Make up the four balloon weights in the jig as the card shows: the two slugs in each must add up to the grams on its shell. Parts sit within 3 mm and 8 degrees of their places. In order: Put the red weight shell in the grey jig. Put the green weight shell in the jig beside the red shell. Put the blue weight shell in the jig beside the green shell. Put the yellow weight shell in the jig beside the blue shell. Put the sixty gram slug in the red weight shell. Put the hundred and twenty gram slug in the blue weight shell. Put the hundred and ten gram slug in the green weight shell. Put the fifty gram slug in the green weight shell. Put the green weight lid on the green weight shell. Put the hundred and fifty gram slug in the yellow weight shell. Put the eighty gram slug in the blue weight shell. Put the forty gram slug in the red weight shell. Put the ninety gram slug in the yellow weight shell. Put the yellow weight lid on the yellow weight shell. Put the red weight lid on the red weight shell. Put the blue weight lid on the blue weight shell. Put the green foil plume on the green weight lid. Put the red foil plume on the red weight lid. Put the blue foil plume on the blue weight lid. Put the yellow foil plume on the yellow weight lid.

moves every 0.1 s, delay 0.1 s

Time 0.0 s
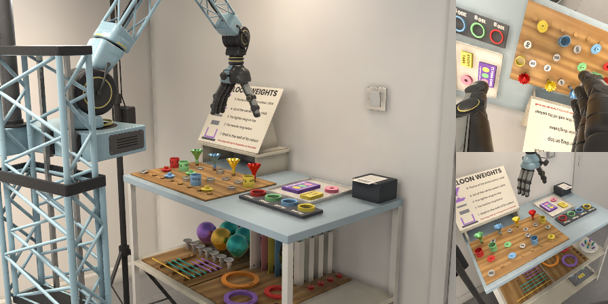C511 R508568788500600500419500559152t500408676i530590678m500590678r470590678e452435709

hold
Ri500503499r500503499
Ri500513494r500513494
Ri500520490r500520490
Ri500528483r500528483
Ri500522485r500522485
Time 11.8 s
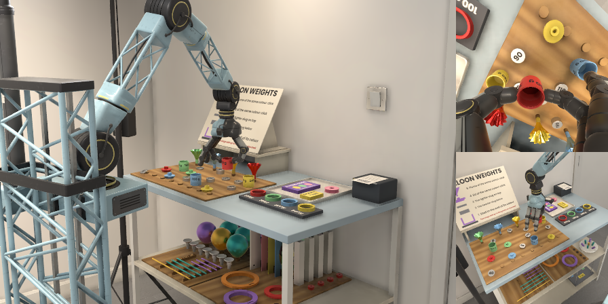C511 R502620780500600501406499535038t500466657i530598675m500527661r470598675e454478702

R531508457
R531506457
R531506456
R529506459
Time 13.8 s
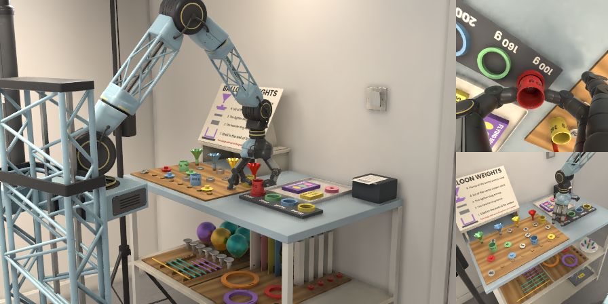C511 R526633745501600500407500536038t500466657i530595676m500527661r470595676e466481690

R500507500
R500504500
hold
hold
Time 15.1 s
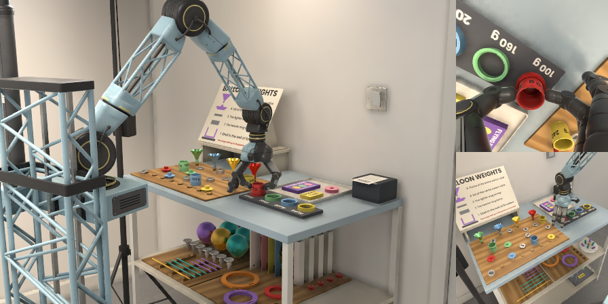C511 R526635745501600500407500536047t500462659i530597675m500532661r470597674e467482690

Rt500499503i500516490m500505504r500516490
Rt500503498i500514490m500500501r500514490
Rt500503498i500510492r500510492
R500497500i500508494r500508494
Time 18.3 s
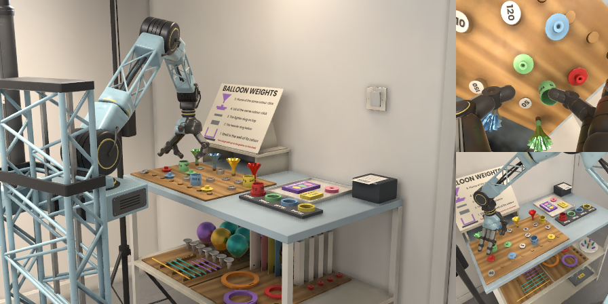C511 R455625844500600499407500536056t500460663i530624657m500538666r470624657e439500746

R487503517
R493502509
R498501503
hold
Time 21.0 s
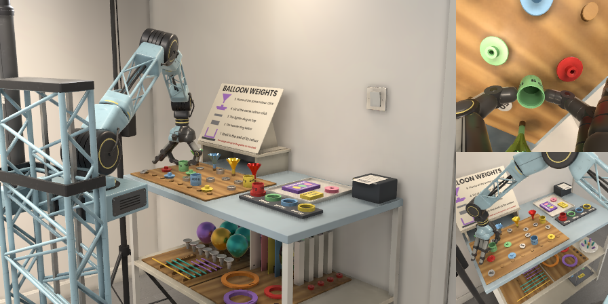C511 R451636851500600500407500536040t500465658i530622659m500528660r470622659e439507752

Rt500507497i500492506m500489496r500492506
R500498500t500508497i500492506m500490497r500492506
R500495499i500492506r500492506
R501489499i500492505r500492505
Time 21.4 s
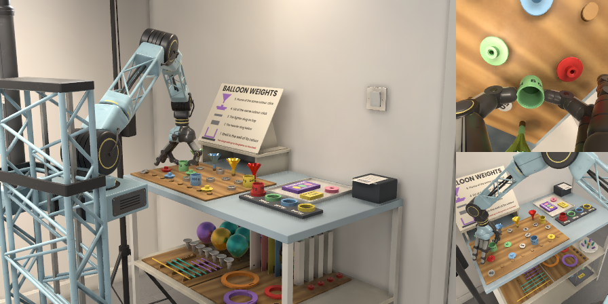C511 R451635851500600500407500536038t500466658i530613666m500527660r470613666e439506752

R502485497i500492505r500492505
R507484490500499501500
R513485481i500494503m500489496r500493504
R522485472500498500500
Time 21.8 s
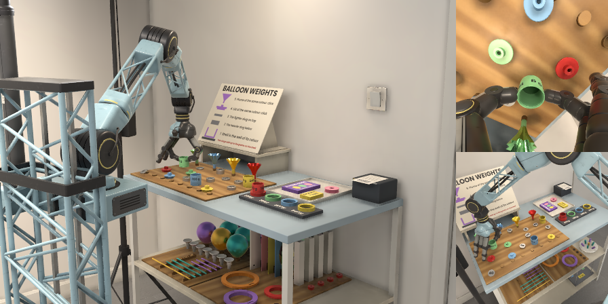C511 R453629848500600500406500535038t500466658i530605672m500528660r470605672e440501747

R526486465500497500500i500495503
R529487461499497500500i500495502r500497501
R530487459499497500500
R530488459500497500500r500498501
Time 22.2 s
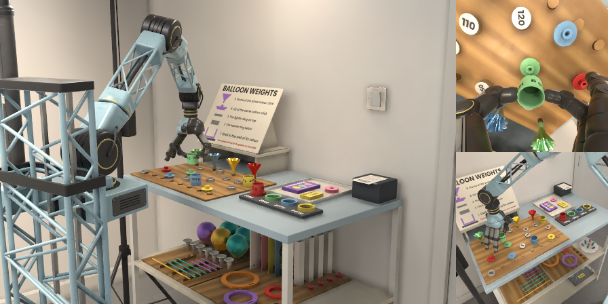C511 R464623832500600500405500531038t500466658i530598675m500528660r470599675e444492734

R530489459500497500500i500498501r500496501
R530490459499497501500
R530491459499497501500
R531492459499497500500
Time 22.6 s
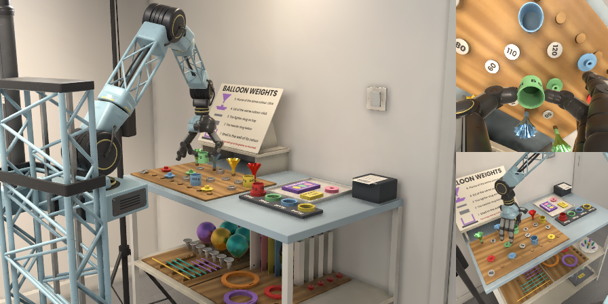C511 R477619814499600501404499526038t500466658i530595676m500528660r470594676e449485720

R530493459499497500500
R530494460499497500500
R530495459499498500500
R530496459499498500500
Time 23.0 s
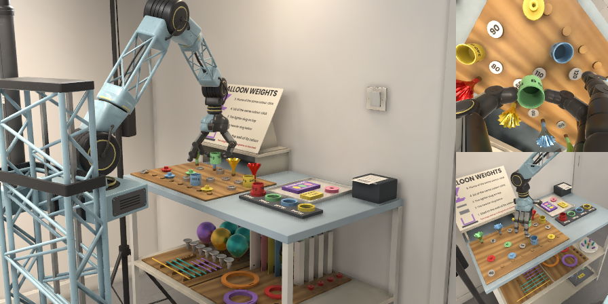C511 R490616796500600500402500522038t500466658i530595676m500528660r470594676e451480709

R530497459500497500500
R530498459500497500500
R530499459499497500500
R530500460499497500500
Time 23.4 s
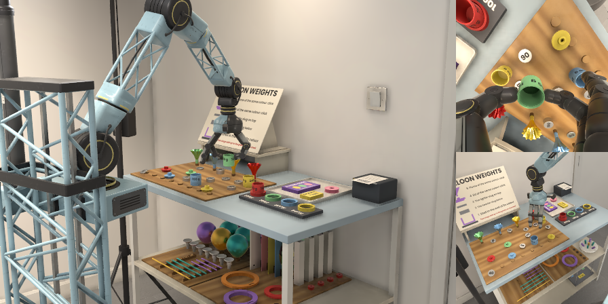C511 R503615778499600500402499518038t500466658i530595676m500528660r470594676e454477698

R530501460500497500500
R530503459500498500500
R530505459499497500500
R530506459499497499500
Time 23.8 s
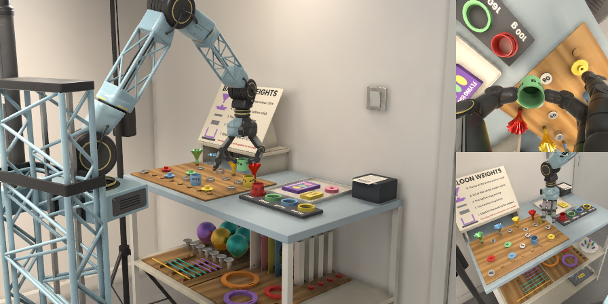C511 R516616760499600500401499513038t500466658i530595676m500528660r470594676e458476689

R530507459500497499500
R530508459500497500500
R530510460
R527512464499498500500e512505488
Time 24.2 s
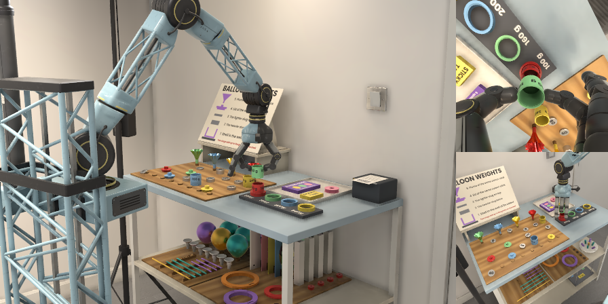C511 R529619742499600500400499508038t500466658i530595676m500528660r470594676e463478681

R522513469500497499500e512505491
R516512479e510505493
R510510486e508505496
R504505494499500500500e504503499
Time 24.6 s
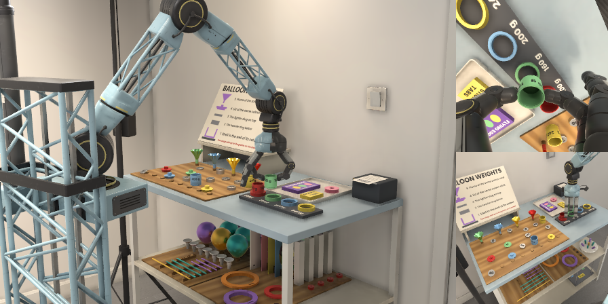C511 R538625731500600500400500505038t500466658i530595676m500528660r470594676e468480678

Re501501501
hold
hold
R500506500
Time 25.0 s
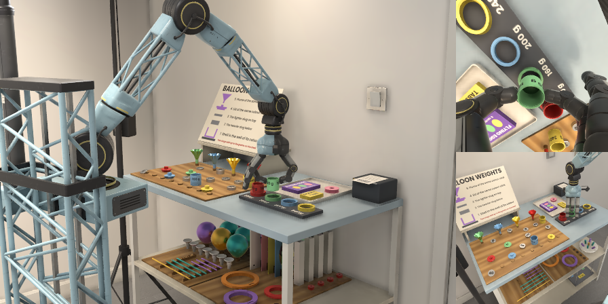C511 R538625730500600499400500505038t500466658i530595676m500528660r470594676e468481678

R501512500501500499500
R501514501
R500511500
R500509501
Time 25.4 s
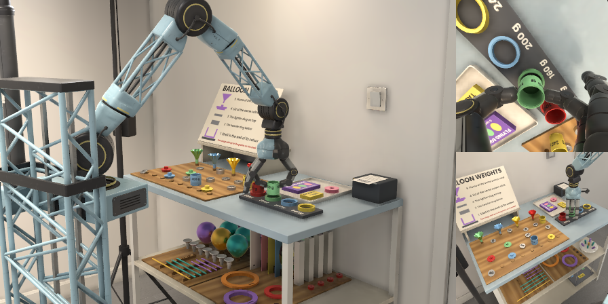C511 R539630730500600500400500505038t500466658i530595676m500528660r470594676e471483679

R500509500
R500509500
R499508500
hold
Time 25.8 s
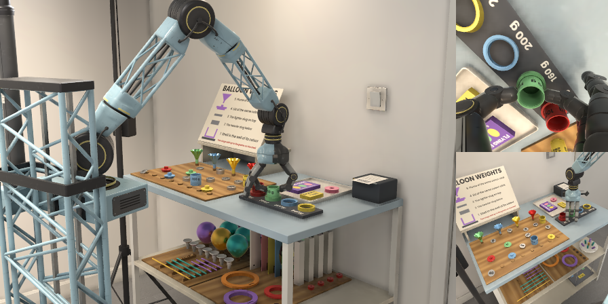C511 R539634730500600500400500505038t500466658i530595676m500528660r470594676e473484679

hold
Rt500505498m500492498
Rt500502499m500497499
R500501500t500499500m500500501
Rm500501500
Rt500499500
Rt500499500m500501499
Rt500497501i500502499m500503500r500502499
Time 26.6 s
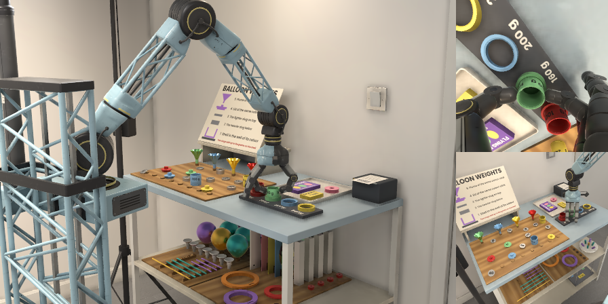C511 R538635730500600500400500505042t500464657i530595676m500530660r470594676e473484679

Rt500493507i500511494m500509504r500511495
Rt500493508i500518490m500509506r500516491
R500500500t500497504i500519488m500506504r500521488
Rt500501499i500517488r500519488
Rt500503498i500512491r500513490
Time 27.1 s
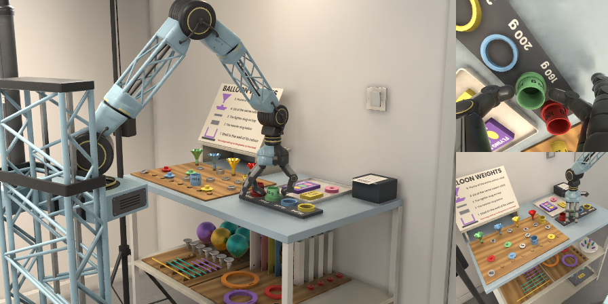C511 R538635730500600500400500505057t500458664i530613666m500538665r470614666e473484680

R500499500i500508493r500506494
R500495500t500501500i500505496r500505496
R500490500t500499500r500505496
R499485501
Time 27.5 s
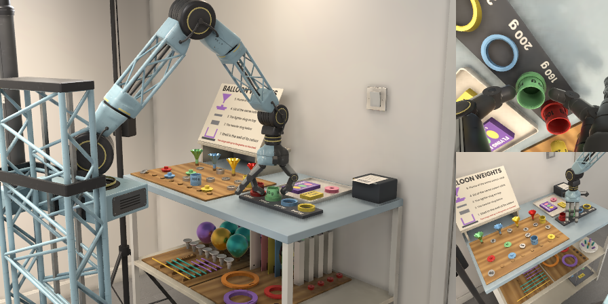C511 R539633730500600500400500505055t500461663i530624657m500538665r470620661e472483679

R496483503r500503497
R490483508
R483484514
R473486521r500501499
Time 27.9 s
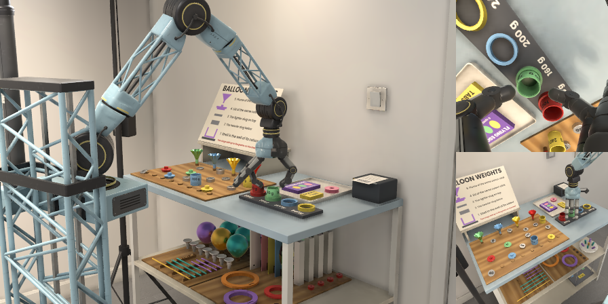C511 R536626732501600500400501505056t500460663i530625657m500538665r470624658e466479679

R466489527
R462492531
R461494532
R461496532
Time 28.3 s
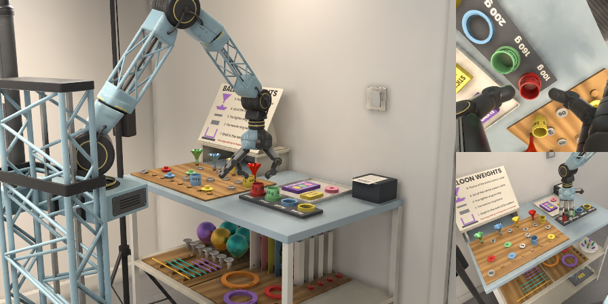C511 R521622744501600500400501505056t500460663i530625657m500539665r470624657e458475684

R461498532
R461500532
R461502532
R461503532
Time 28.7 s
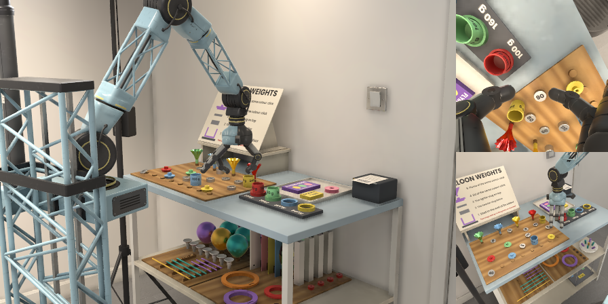C511 R504621758501600500400501506056t500460663i530625657m500539665r470624657e452474691

R461504532500499501500
R461504531
R461505531
R461505532
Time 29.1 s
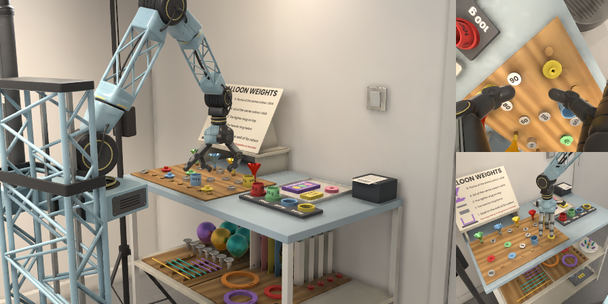C511 R487623772500600500400500505056t500460663i530625657m500539665r470624657e448474699

R462506532
R465505528
R470504524
R479503517
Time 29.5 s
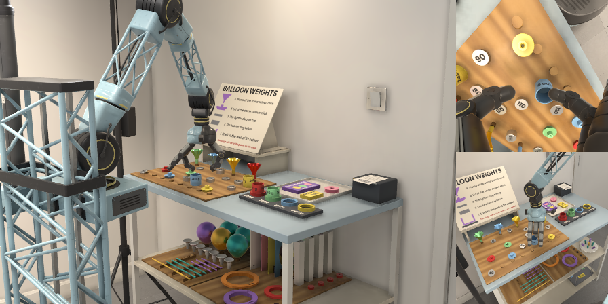C511 R471625786500600500400500505056t500460663i530625657m500539665r470624657e444476708

R487503510
R495502504
hold
R500500500
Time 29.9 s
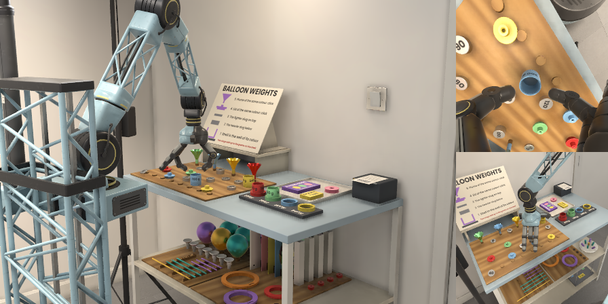C511 R466626790500600500400500505056t500460663i530625657m500539665r470624657e444476710

hold
R500501500
R501507500
R501514500
R500517500
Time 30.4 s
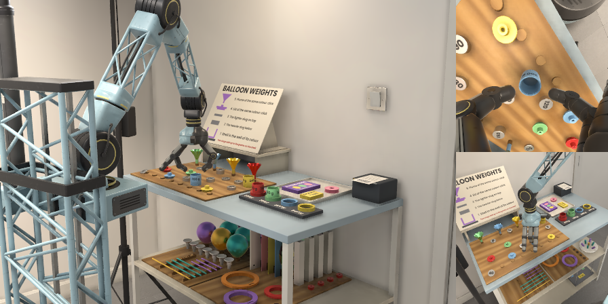C511 R467629789500600500400500505056t500460663i530625657m500539665r470624657e445478711

R500517500
R500513500
R501509500501501500500
R500504499
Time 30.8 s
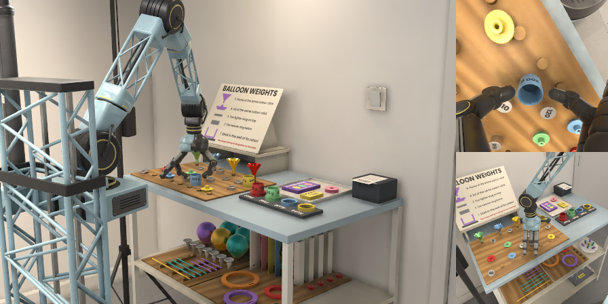C511 R467635790500600500400500505056t500460663i530625657m500539665r470624657e447480714

R500501499500500500500
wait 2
Rt500502497m500497497
Rt500505495m500494495
hold
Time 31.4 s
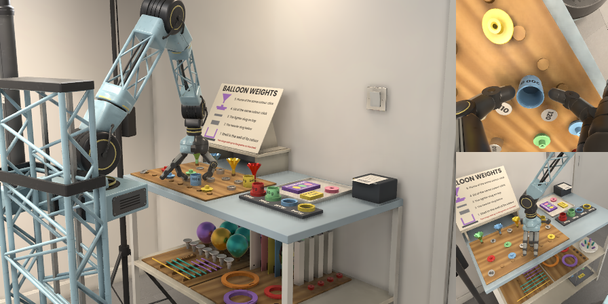C511 R467636790500600500400500505053t500461662i530625657m500537663r470624657e447480715

Rm500496498
Rt500502499m500496500
Rm500495500
Rt500502501m500495500
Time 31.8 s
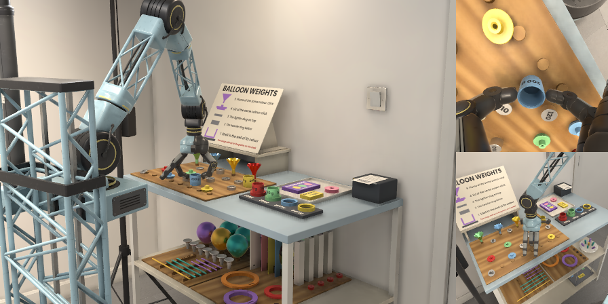C511 R467636790500600500400500505043t500465657i530625657m500531660r470624657e447480715

Rt500498501m500498499
Rt500500501i500499501m500497498r500499501
Rt500503500i500495504m500493497r500493506
Rt500506498i500493506m500491496
